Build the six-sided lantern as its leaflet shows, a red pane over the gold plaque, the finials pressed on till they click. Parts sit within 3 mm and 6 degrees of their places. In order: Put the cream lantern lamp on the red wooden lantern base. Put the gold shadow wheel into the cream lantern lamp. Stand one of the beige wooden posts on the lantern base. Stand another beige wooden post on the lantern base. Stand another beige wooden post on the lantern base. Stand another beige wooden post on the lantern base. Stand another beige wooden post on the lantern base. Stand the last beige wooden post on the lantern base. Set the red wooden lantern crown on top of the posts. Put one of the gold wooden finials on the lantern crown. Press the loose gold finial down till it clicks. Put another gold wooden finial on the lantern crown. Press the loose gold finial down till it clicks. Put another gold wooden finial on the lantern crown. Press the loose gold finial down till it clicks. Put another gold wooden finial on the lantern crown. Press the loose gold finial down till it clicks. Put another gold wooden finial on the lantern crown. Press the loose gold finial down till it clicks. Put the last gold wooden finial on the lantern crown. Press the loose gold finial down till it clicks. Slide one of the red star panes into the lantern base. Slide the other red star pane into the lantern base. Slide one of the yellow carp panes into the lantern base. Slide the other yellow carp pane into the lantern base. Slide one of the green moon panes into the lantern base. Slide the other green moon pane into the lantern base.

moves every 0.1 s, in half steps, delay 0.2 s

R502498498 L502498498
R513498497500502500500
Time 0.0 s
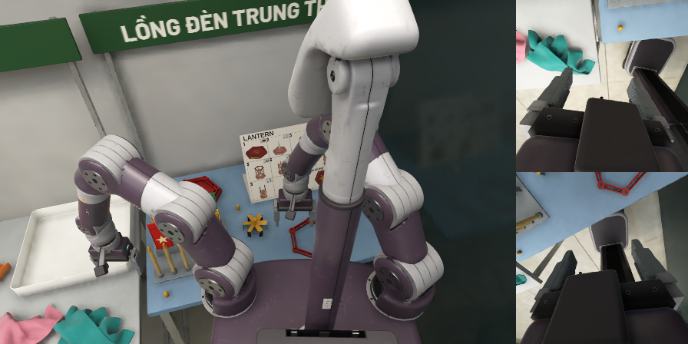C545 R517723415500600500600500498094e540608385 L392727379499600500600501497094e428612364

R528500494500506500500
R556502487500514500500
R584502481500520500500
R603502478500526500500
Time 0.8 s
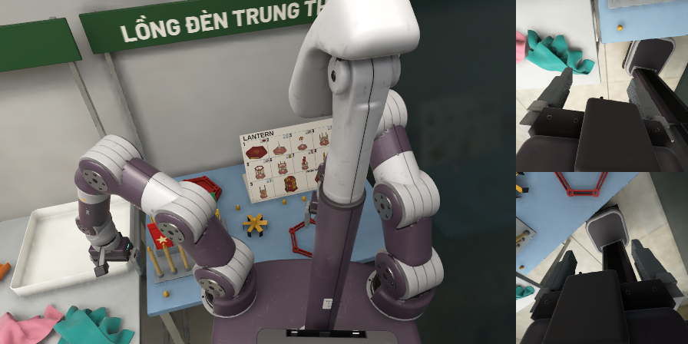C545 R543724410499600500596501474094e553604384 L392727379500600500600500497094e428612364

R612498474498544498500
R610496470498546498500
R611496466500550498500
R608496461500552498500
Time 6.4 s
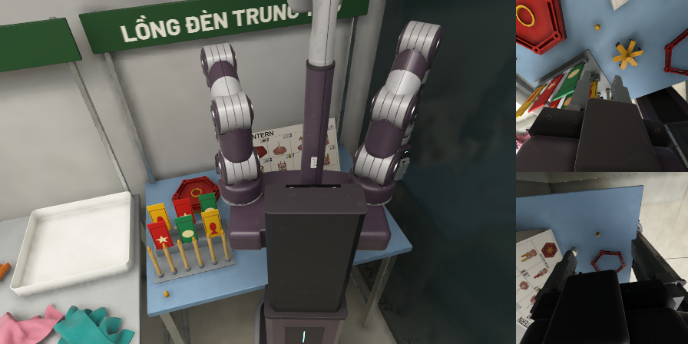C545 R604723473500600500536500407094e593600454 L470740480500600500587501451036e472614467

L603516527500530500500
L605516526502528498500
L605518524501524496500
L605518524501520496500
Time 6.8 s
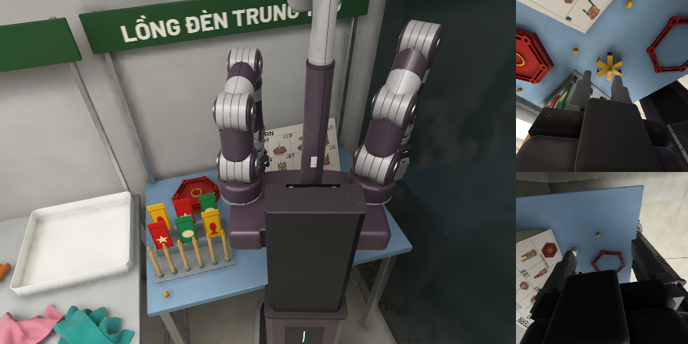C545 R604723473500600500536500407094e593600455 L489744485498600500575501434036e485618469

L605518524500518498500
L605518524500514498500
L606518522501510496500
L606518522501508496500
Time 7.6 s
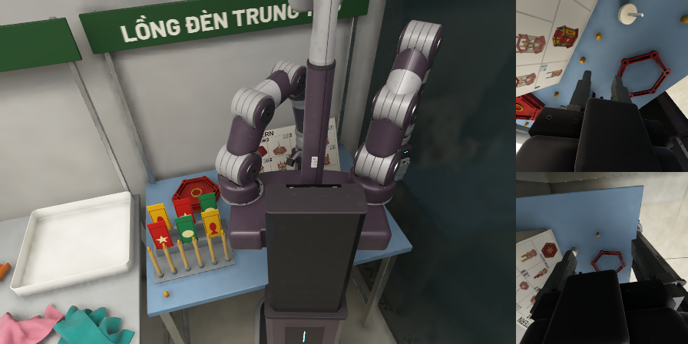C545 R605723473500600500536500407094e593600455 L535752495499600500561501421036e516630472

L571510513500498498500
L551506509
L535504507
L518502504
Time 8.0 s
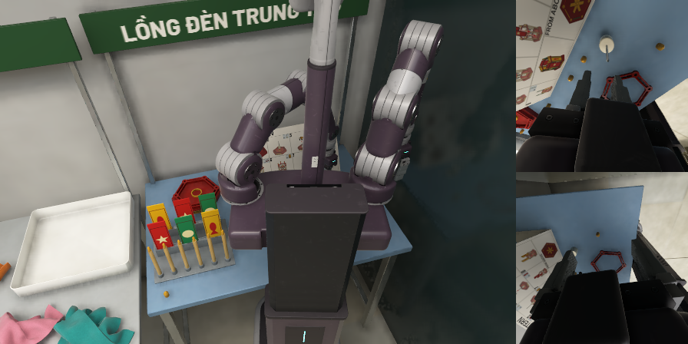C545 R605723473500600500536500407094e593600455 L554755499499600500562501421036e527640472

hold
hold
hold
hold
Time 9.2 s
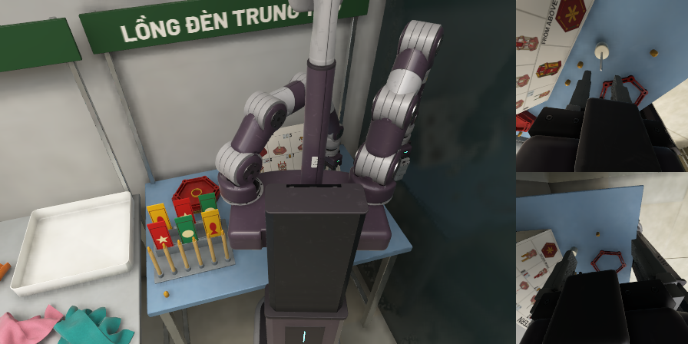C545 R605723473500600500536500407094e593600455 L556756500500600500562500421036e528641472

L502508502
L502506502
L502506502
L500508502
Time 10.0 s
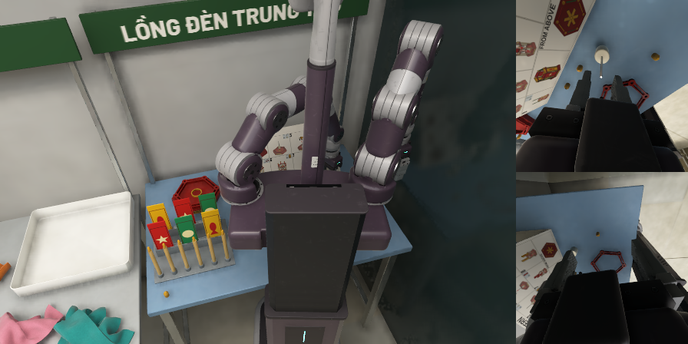C545 R605723473500600500536500407094e593600455 L558760501500600500562500422036e529644473

L500508500
L500508498
L498508498
L498508498
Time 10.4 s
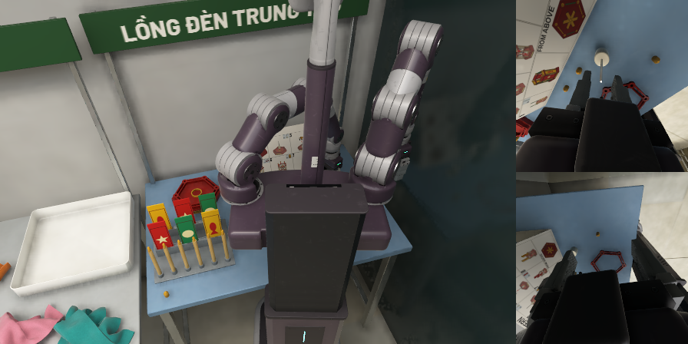C545 R605723473500600500536500407094e593600455 L558762501500600500562500422036e530647474

L498508500
L498508500
L496508497
L496508497
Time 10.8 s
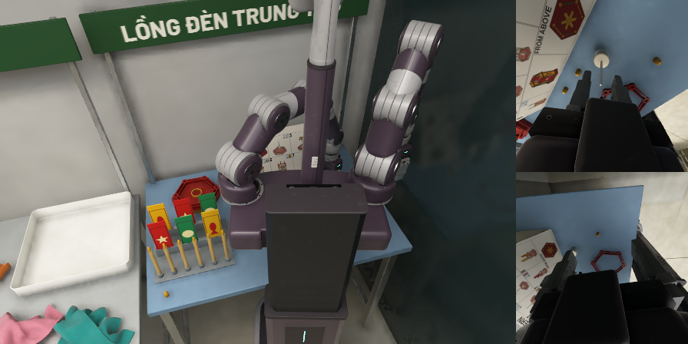C545 R605723473500600500536500407094e593600455 L558764502500600500562500422036e530648474

L498508498
L498508498
L498508498
L498508500
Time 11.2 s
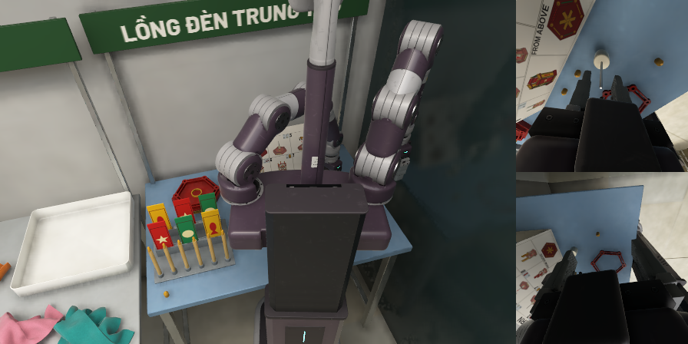C545 R605723473500600500536500407094e593600455 L558766501500600500562500422036e530650475

L498508500
hold
L498500498
hold
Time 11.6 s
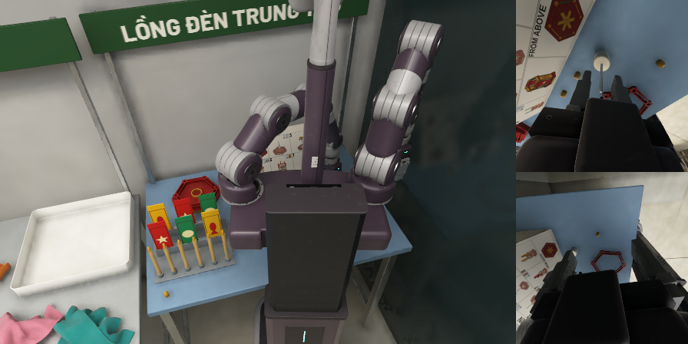C545 R605723473500600500536500407094e593600455 L558768501500600500562500422036e530652475

hold
L498498498500500500464
hold
hold
hold
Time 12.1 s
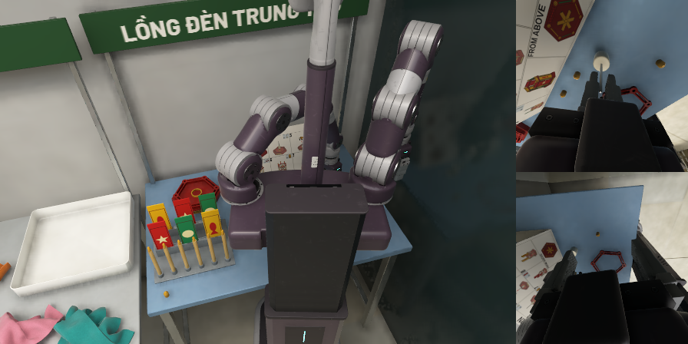C545 R605723473500600500536500407094e593600455 L558768501500600500562500422004e531652475

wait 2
L496486499
L491472496
L468460489500496500500
L441452482500490500500
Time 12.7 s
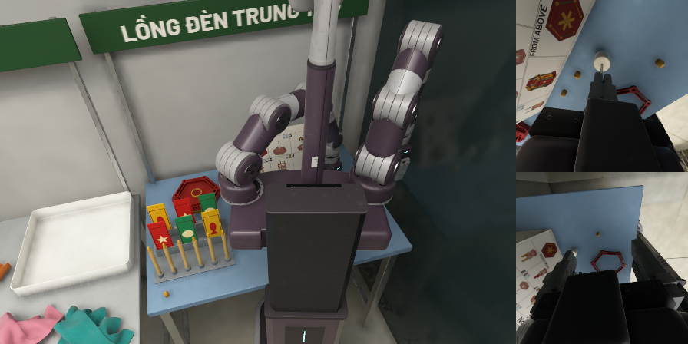C545 R605723473500600500536500407094e593600455 L557765501500600500562500422004e530649475

L419452475500486500500
L408454473500482502500
L402458471498480502500
L399462473498478502500
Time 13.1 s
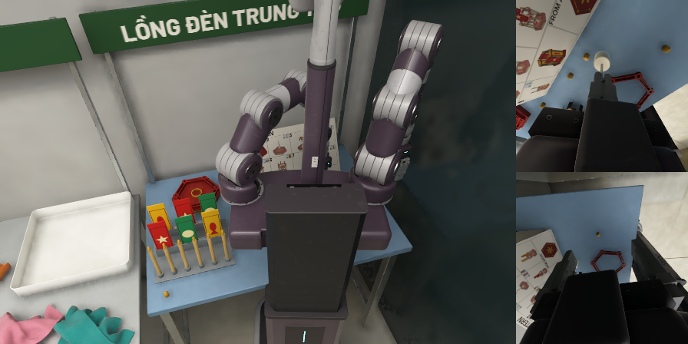C545 R604723473500600500536500407094e593600455 L544757498501600501568500427004e523639473

L399466477500474502500
L395470482500470502500
L394476490500466502500
L393482496500462502500
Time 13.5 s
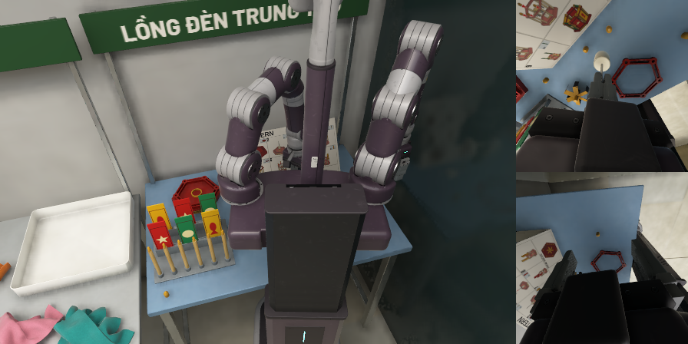C545 R605723473500600500536500407094e593600455 L520748493501600501582499443004e507625472

L391488502499458504500
L392494510499454504500
L394500517500452502500
L394504521500452502500
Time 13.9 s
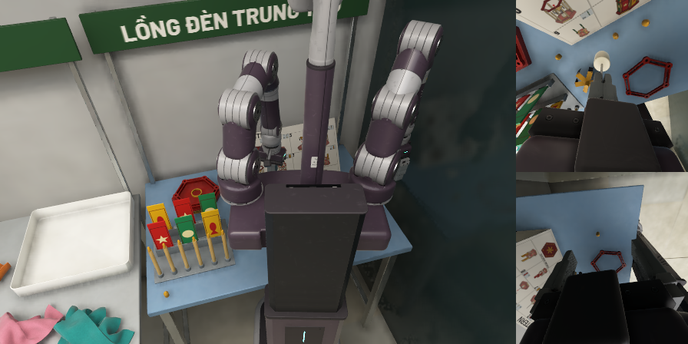C545 R604723473500600500536500407094e593600455 L497745493501600500596499471004e491621474

L395506525500454502500
L394508527500456502500
L394512527502458502500
L394512527502460502500
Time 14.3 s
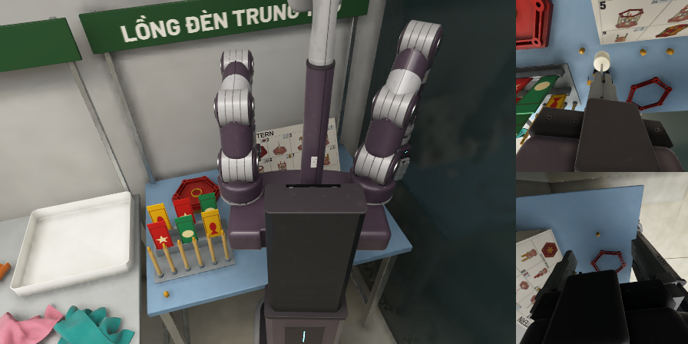C545 R604723473500600500536500407094e593600455 L474747499501600500600499505004e475623478

L397512525500462502500
L395514525500464502500
L395516525501466504500
L395516523501468504500
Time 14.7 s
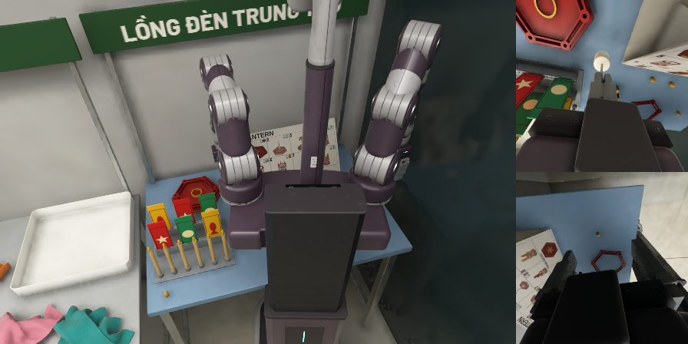C545 R604723473500600500536500407094e593600455 L454749504502600500595499530004e463626480

L396516521502470502500
L398516520500472502500
L408514518500476502500
L423512515502482502500
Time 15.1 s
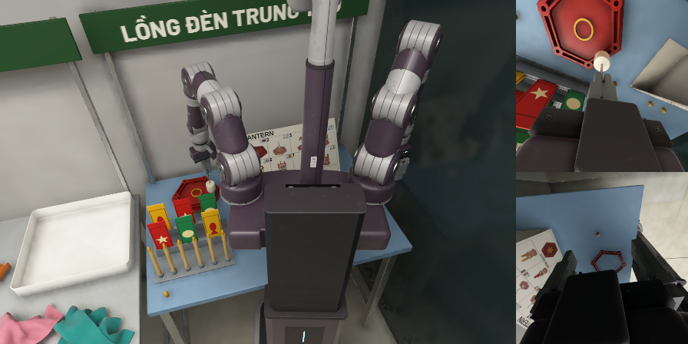C545 R604723473500600500536500407094e593600455 L429754510501600500584499554004e446635481

L447510511502488502500
L466506505500492502500
hold
L496498499
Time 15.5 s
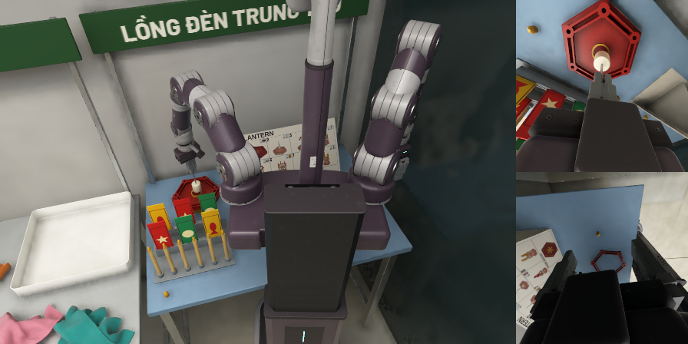C545 R604723473500600500536500407094e593600455 L417756512501600500579500561004e440640481

hold
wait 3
L502498498
L505498497
hold
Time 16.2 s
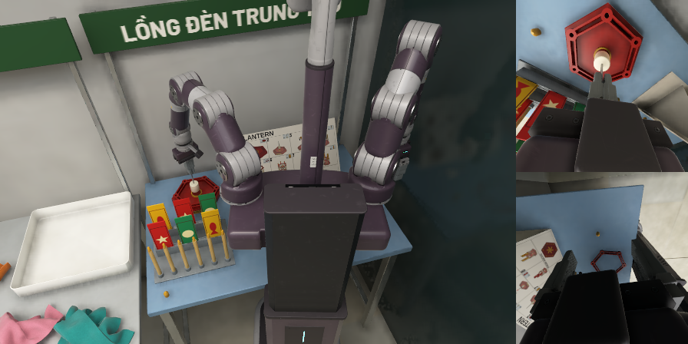C545 R604723473500600500536500407094e593600455 L416756512500600500578500562004e439641481

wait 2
L500500498
L502504498
L503506496
L503508496
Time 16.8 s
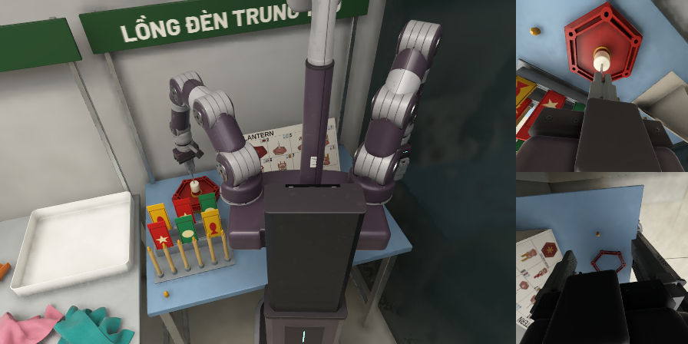C545 R604723473500600500536500407094e593600455 L416757512500600500578500562004e439641481

L502508498
L500508498
L500508498
L500508498
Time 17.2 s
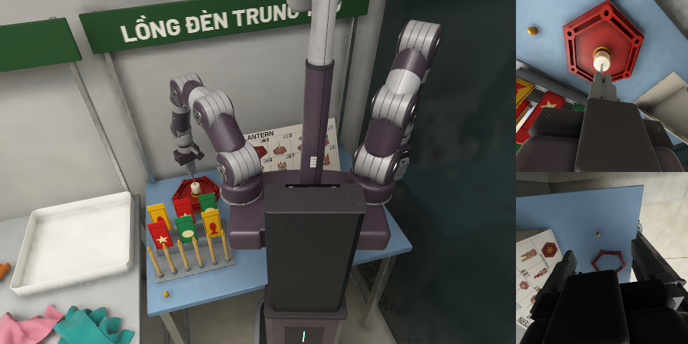C545 R604723473500600500536500407094e593600455 L417759512500600500578500562004e439643482

L500508498
L500508498
L502508498
L502506498
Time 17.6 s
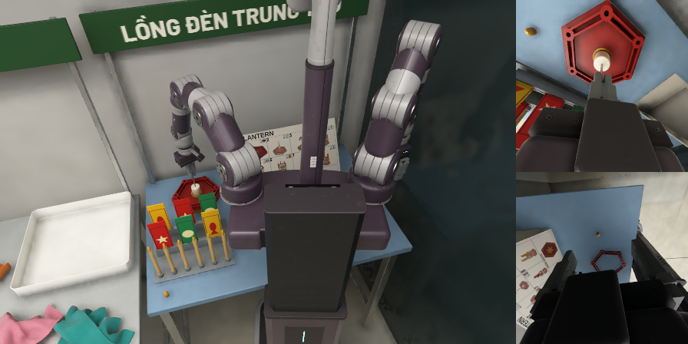C545 R604723473500600500536500407094e593600455 L417761512500600500578500562004e439644482

L501504496
hold
hold
L500498498
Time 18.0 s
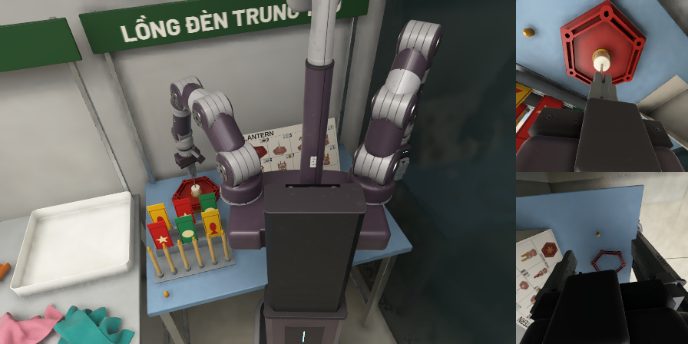C545 R604723473500600500536500407094e593600455 L417763512500600500578500562004e438646482

hold
hold
hold
hold
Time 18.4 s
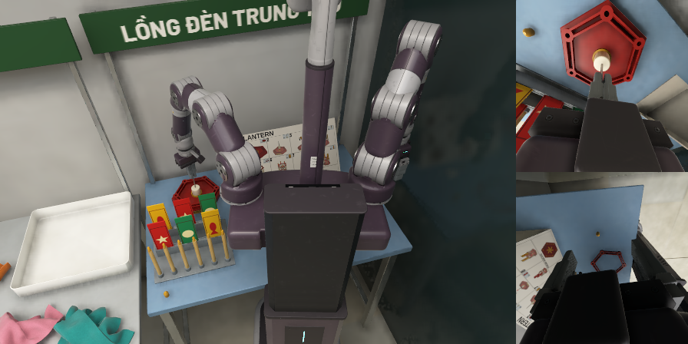C545 R604723473500600500536500407094e593600455 L417763512500600500578500562004e438646482

hold
L502498498500500500520
hold
hold
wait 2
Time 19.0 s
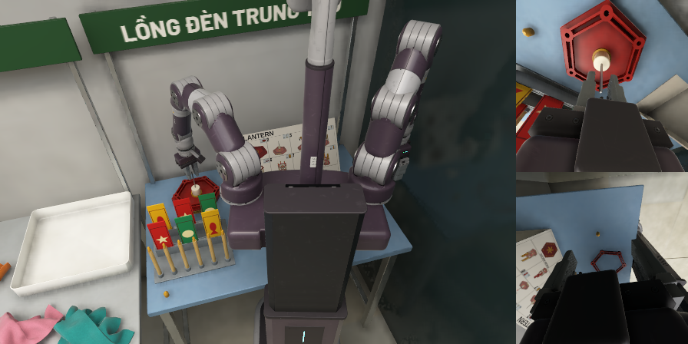C545 R604723473500600500536500407094e593600455 L417763512500600500578500562024e439646483

hold
R500496498 L500494498
R500484498e500486500 L500484498e500486500
R500468498e502470502 L500468498e500470500
R502456498e500458500 L500456498e500458500
R503448496e495452493 L500446498e500450498
R500450498e495454493 L500448498e500450498
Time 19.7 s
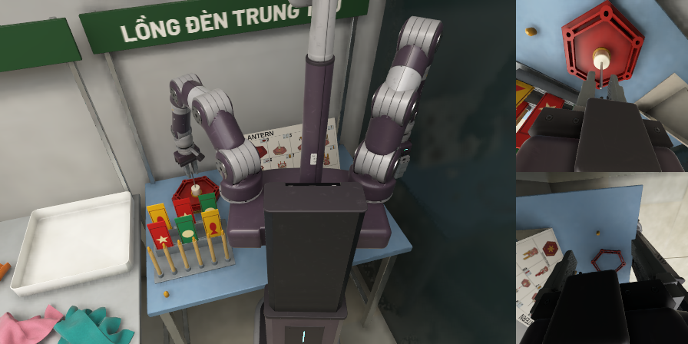C545 R604718473500600500536500407094e593594454 L417758512500600500578500562024e439640482

R500456498e498458500 L500454498e500458500
R500458498e500460500 L500458498e500460500
R500458498e500460500 L500456498e500458500
R500460498e502460502 L502458498e500460500
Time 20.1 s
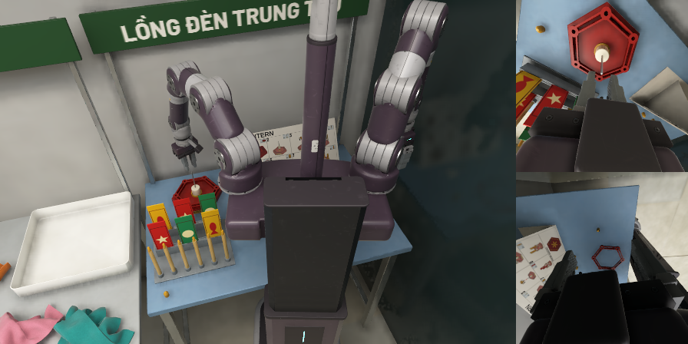C545 R604708473500600500536500407094e592584453 L417747512500600500578500562024e439629482

R501460496e502460502 L500458498e500460500
R503462496e503462505 L500462498e500462500
R502472498e508468512 L500472498e497470504
R500486498e506484511 L502486498
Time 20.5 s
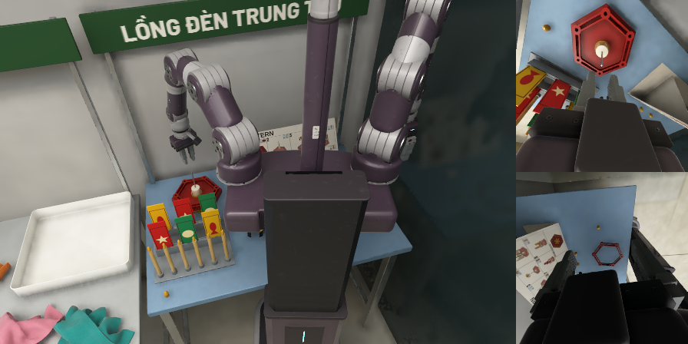C545 R604699473500600500536500407094e593575453 L417738512500600500578500562024e439621482

hold
hold
hold
hold
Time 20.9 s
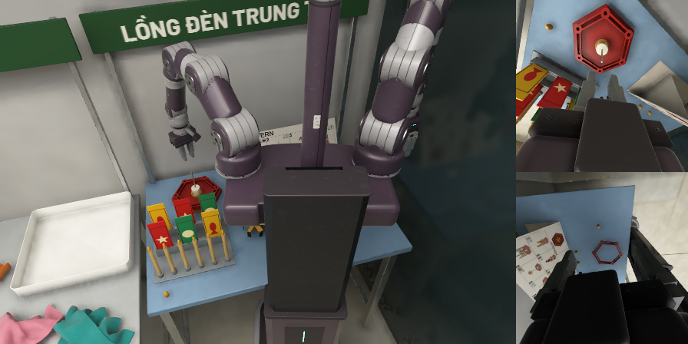C545 R604697473500600500536500407094e593573455 L417736512500600500578500562024e438619483

L510502490502502500520
L523512480500504500500
L544524466500508500500
L560534455500510500500
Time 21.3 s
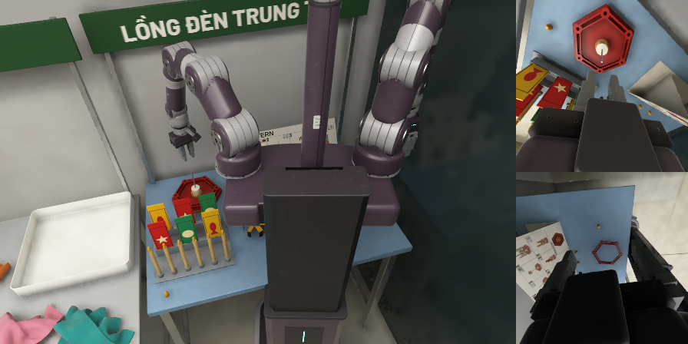C545 R604697473500600500536500407094e593573455 L418736511500600500579500562038e439619483

L572538448500512500500
L575542446500516500500
L577542446500518500500
Re502500500 L577542446500518500500e536530501
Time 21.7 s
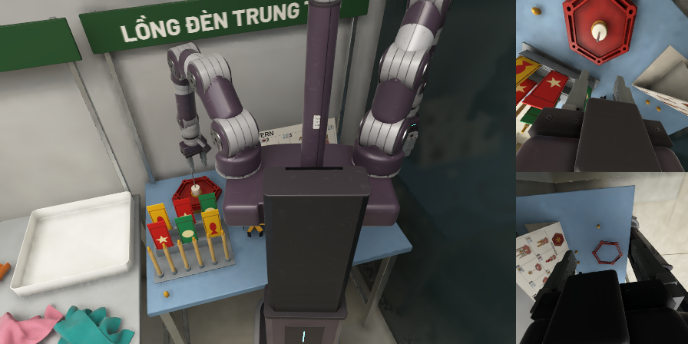C545 R604697473500600500536500407094e593573455 L432745502500600500584500555044e444622484

L576544448500520498500e540534506
L576544448500524498500e535538518
L575542446500526500500e538540524
L573542444500526500500
